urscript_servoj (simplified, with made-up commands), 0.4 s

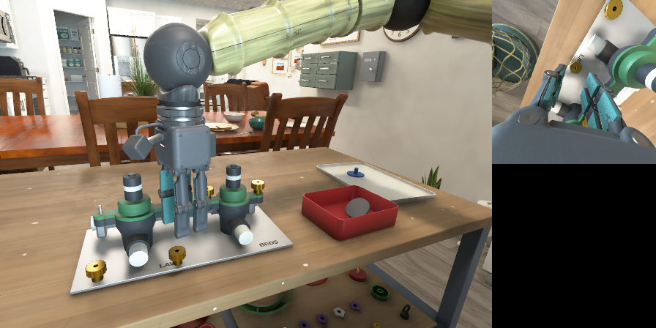R joints 107 -1 73 95 107 72 -2, 594 285 889, 0 0 -100, 100 5 0, 38. Torso joints 567. Camera 221 424 1105, 79 -53 -31, -55 -83 4
servoj([1.8758, -0.0205, 1.2740, 1.6631, 1.8660, 1.2513, -0.0351])
rq_move(168)
set_torso([0.567])

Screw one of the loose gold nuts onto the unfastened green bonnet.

servoj([1.8510, -0.0281, 1.2496, 1.6614, 1.8415, 1.2272, -0.0271])
